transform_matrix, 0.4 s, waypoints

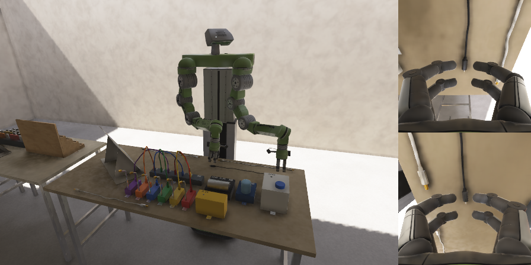R 315 58 52, -1 -7 -100, 100 3 -1, 26, tips 19 -21 131, 18 21 131, -18 21 131, -18 -21 131. L 327 498 56, 1 6 -100, -100 6 0, 27, tips 18 21 131, 18 -21 131, -18 -22 130, -18 21 131. Base. Camera 1649 408 827, -88 -30 -38, -31 95 -3
right matrix: -0.028 1.000 -0.006 0.315 0.997 0.027 -0.071 0.058 -0.070 -0.008 -0.997 0.052; gripper: 0.026; thumb: 0.019 -0.021 0.131; index: 0.018 0.021 0.131; middle: -0.018 0.021 0.131; ring: -0.018 -0.021 0.131
left matrix: -0.065 -0.998 0.007 0.327 -0.996 0.065 0.062 0.498 -0.062 -0.003 -0.998 0.056; gripper: 0.027; thumb: 0.018 0.021 0.131; index: 0.018 -0.021 0.131; middle: -0.018 -0.022 0.130; ring: -0.018 0.021 0.131
base: 0.000 0.000 0.000

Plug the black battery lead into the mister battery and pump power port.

right matrix: -0.084 0.996 0.002 0.314 0.994 0.084 -0.066 0.076 -0.066 -0.003 -0.998 -0.001; gripper: 0.017; thumb: 0.019 -0.015 0.131; index: 0.018 0.016 0.131; middle: -0.018 0.016 0.131; ring: -0.018 -0.016 0.131
left matrix: -0.116 -0.993 0.015 0.324 -0.991 0.117 0.067 0.485 -0.068 -0.007 -0.998 0.001; gripper: 0.017; thumb: 0.018 0.015 0.131; index: 0.018 -0.016 0.131; middle: -0.018 -0.017 0.131; ring: -0.018 0.015 0.131
